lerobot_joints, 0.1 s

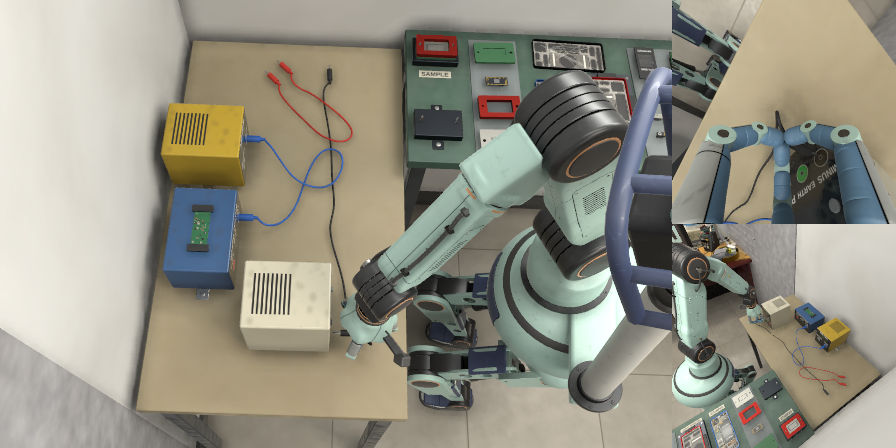R joints -31 6 130 -15 30 29, 299 180 840, 8 2 -100, 97 24 8, 2, tips 0 -9 132, 8 4 133, -9 2 132. Torso joints 163. Base. Camera 324 506 1995, 4 -42 -91, -99 -15 3
{"j1.pos": -30.8, "j2.pos": 6.4, "j3.pos": 130.5, "j4.pos": -14.6, "j5.pos": 29.8, "j6.pos": 28.9, "grip.pos": 2, "thumb_x.pos": 0.0, "thumb_y.pos": -8.6, "thumb_z.pos": 131.6, "index_x.pos": 8.4, "index_y.pos": 4.1, "index_z.pos": 132.7, "middle_x.pos": -8.9, "middle_y.pos": 2.4, "middle_z.pos": 132.2, "t1.pos": 162.9, "forward.pos": 0.0, "left.pos": 0.0, "turn_left.pos": 0.0}

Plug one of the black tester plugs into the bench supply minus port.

{"j1.pos": -30.6, "j2.pos": 6.8, "j3.pos": 129.8, "j4.pos": -14.5, "j5.pos": 30.0, "j6.pos": 28.6, "grip.pos": 0, "thumb_x.pos": 0.0, "thumb_y.pos": -7.6, "thumb_z.pos": 130.7, "index_x.pos": 3.2, "index_y.pos": 1.7, "index_z.pos": 129.0, "middle_x.pos": -3.8, "middle_y.pos": 1.8, "middle_z.pos": 129.4, "t1.pos": 162.9, "forward.pos": 0.1, "left.pos": 0.0, "turn_left.pos": 0.0}
